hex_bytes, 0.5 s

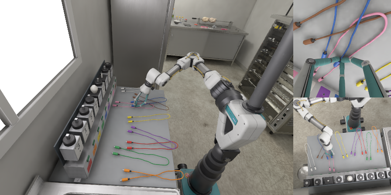R -10 767 870, -37 93 -9, 20 -2 -98, 3, tips 0 -15 199, 3 0 200, -5 2 201. Base. Camera 781, 6 61 79, 100 -9 0

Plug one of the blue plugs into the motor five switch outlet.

8067FC7F5800800800F6C8007F58008148047FE7F87FE7FF800800800
